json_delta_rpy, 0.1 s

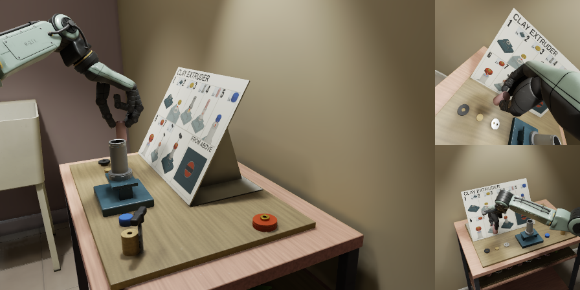R 421 566 158, 0 0 -100, 97 26 0, 21, tips 19 34 148, 31 74 150, 8 74 150, -13 50 71. Camera 544 -419 376, 14 95 -29, 99 -15 -1

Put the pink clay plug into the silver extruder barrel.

{"arm": {"position": {"x": 1.5, "y": -18.2, "z": 12.7}, "rotation": {"roll": 0.0, "pitch": 0.1, "yaw": 0.3}, "grip": 0.05}}
